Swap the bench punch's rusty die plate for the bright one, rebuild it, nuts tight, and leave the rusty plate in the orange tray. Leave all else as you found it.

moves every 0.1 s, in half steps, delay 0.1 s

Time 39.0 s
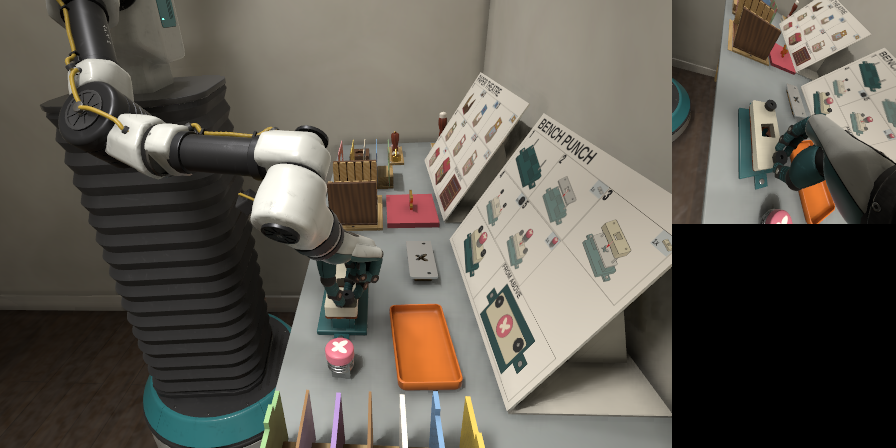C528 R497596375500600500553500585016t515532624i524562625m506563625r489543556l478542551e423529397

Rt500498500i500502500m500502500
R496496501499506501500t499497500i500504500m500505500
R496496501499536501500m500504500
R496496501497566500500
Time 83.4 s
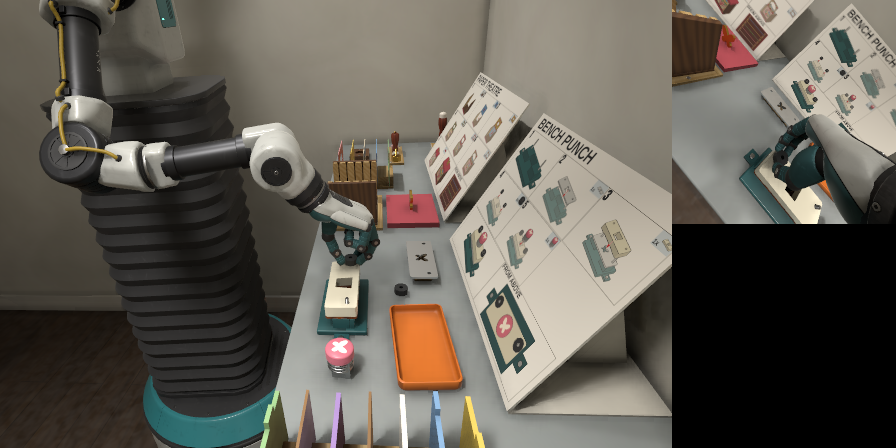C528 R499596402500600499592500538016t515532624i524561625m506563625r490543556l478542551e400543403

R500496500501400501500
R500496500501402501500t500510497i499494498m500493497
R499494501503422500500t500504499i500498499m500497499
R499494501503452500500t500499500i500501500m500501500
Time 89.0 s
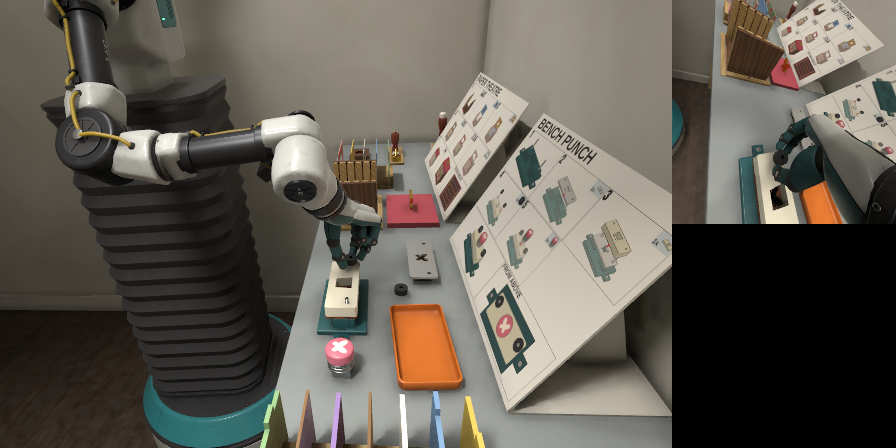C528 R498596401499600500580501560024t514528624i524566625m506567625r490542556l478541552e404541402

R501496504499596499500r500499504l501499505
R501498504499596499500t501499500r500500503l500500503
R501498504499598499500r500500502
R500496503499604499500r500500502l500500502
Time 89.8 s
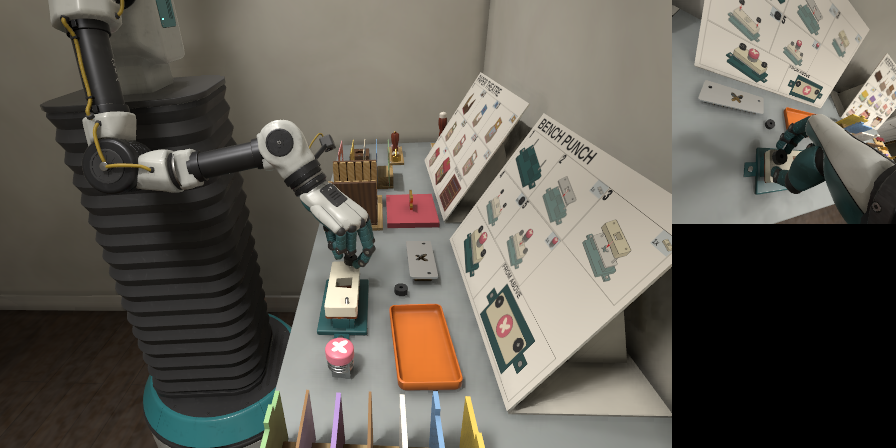C528 R498596402500600501572501431027t515526624i524567625m506567625r490541564l478540558e401557431

R503498503499620501500r500500502
R503498503499620501500l501500501
R501496501497620503500t500503500i500497500m500496500
R501496501498620504500t500504500i500495500m500495500
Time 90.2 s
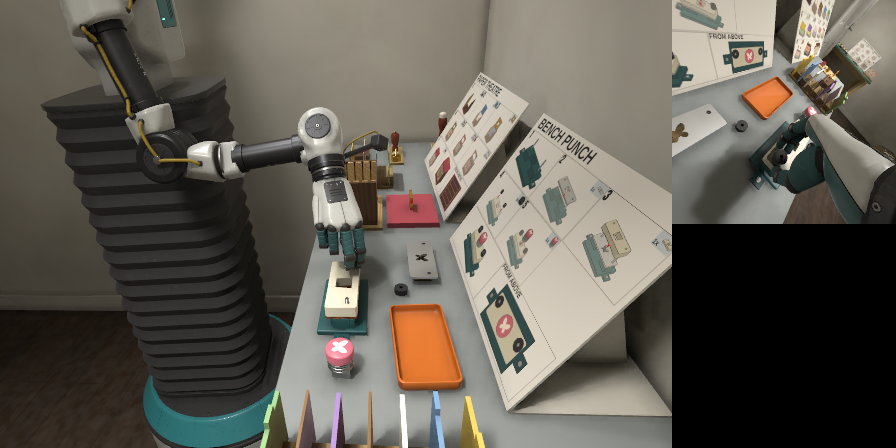C528 R499596402501600501499501400026t515526624i524567625m506567625r490541566l479539559e420555444

R500496503500616503500t500504500m500495500
R500494503499584501500t500504500i500495500m500496500
Rt500504500m500499499
R498494504500510503500t500501500i499499500m500498499
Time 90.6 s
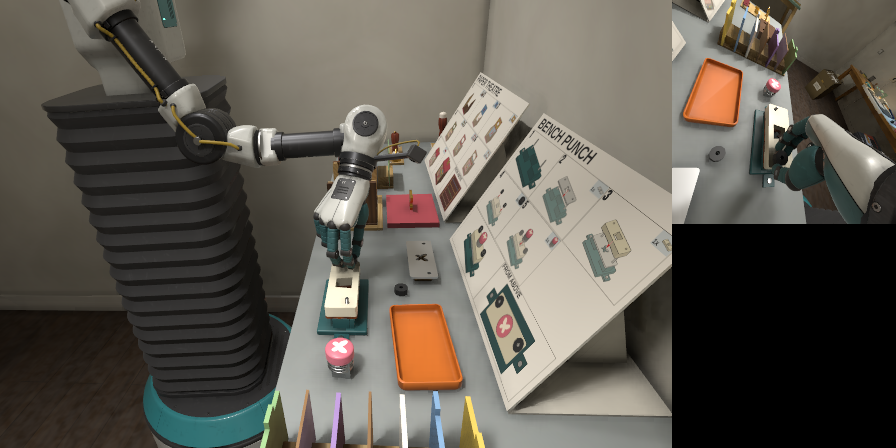C528 R499596402501600500446500416018t514530624i524562626m506563626r490541566l479539559e435549445

Rt502507498i499497499m500495498r500500499l500500499
Rt502510497i499495498m500493498r500500497l500500497
R497496503500482500500i499494498
R497496503500442500500m500495498r500500497
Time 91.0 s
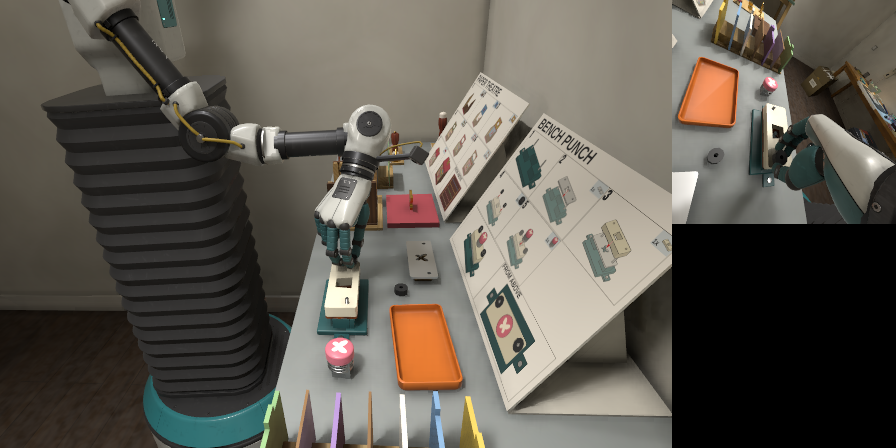C528 R499596402500600500448500415016t515532624i524563625m506562625r490541563l479540557e435549445

R497496503501404499500r500500497l501501498
R497496503501386499500t500509497l501501498
R497496503499384499500t499510497i499493498m500494498r500500497l501501498
R499496501499384499500t499511497r500500497l500500498
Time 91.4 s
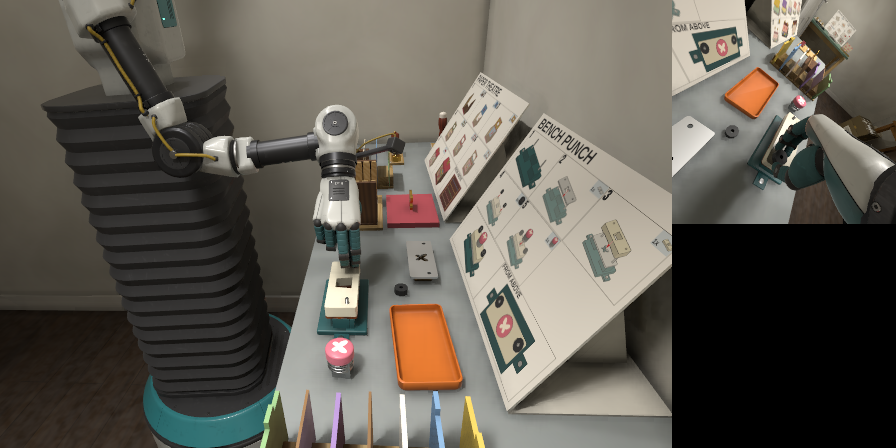C528 R499596402499600501515501401016t516532624i524563625m506562625r490541560l479540555e417556443

R499496501500382497500t499512496i498492497m500493497l500500498
R499496501501382499500r499501497l500500498
R499496501501384499500l500501498
R499496501501388499500
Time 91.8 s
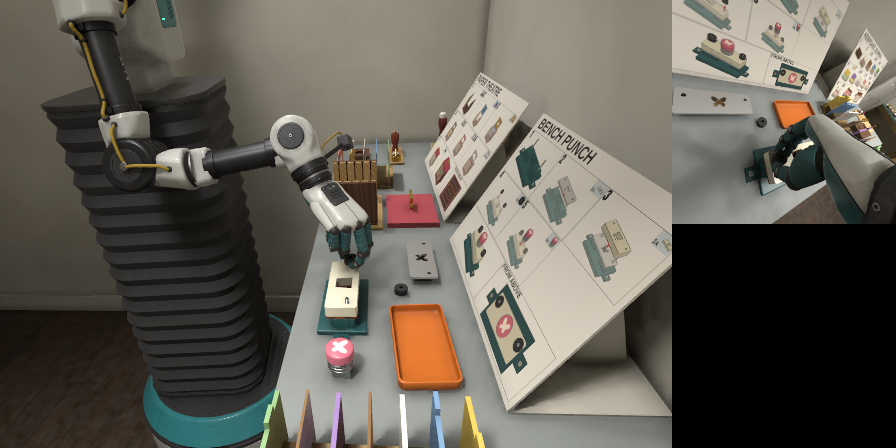C528 R499596402499600500581501442015t516532624i524563625m506562625r490541557l479541552e400556428

R497496503501390499500
R497496503501396499500i499492498r500502499l500501499
R499496501501400499500
R499496501503404500500
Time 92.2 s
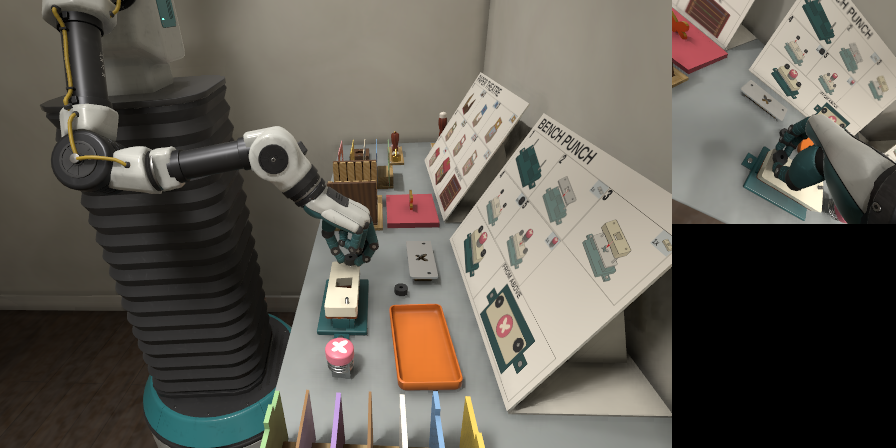C528 R499596402500600499600500501015t515532624i524563625m506562625r490542556l478542551e395550413

R499496501503406500500
R499494501503416500500
R499490501503436500500
R499488501501462501500
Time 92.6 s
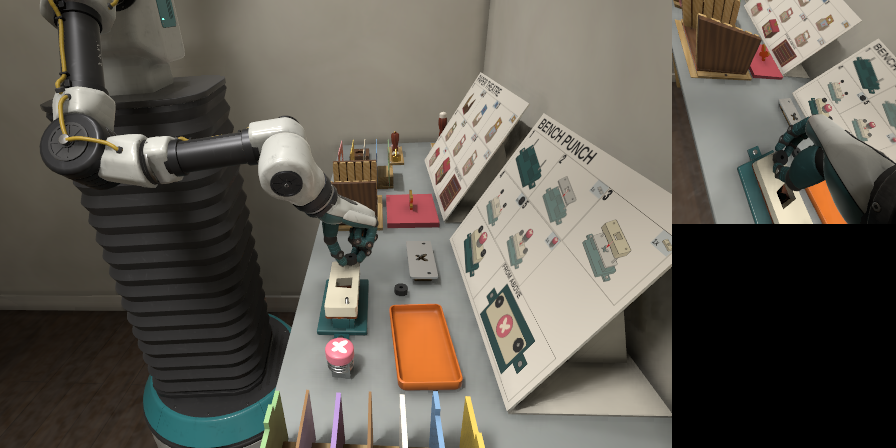C528 R499596402500600500579500561015t514532624i524562625m506562625r490543556l478542551e403541402

R499490501500484500500
hold
hold
R499484501
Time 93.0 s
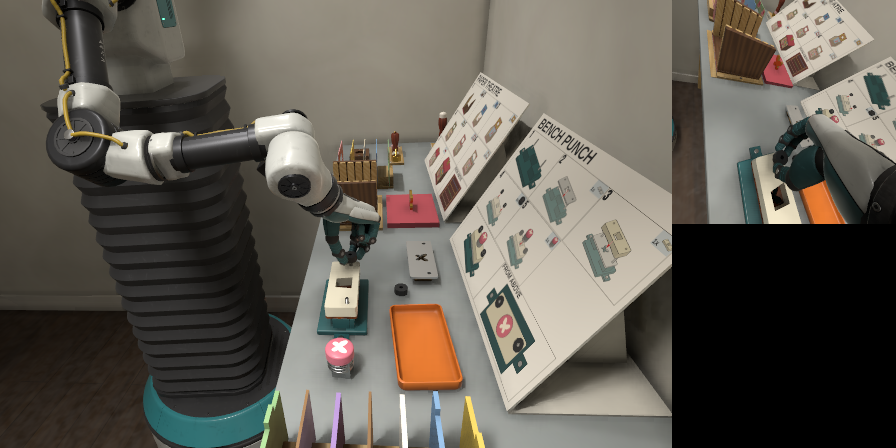C528 R499595402500600500574500567015t514532624i524562625m506562625r490543556l478542551e405540401

R500474503500504500500
R505470511500520500500
R514478523500540500500
R527488543500562500500
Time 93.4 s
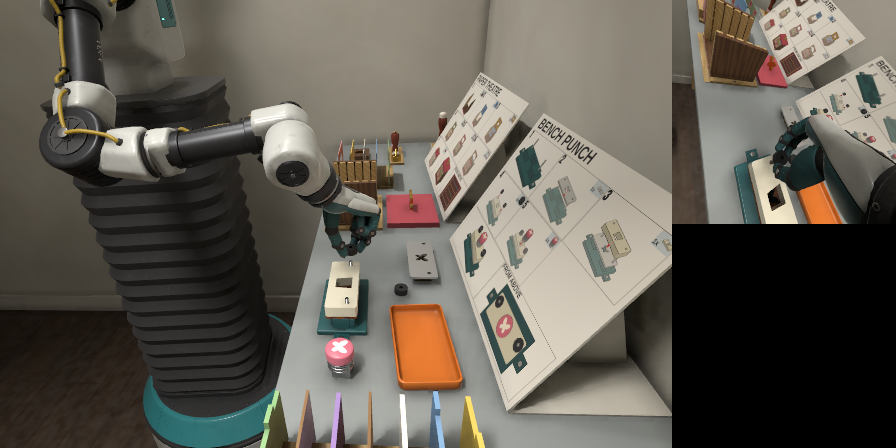C528 R500591403500600500582500557015t514532624i524562625m506562625r490543556l478542551e403540401

R541494557500576500500
R542500562500584500500
R538510555500582500500
R529540542499560501500
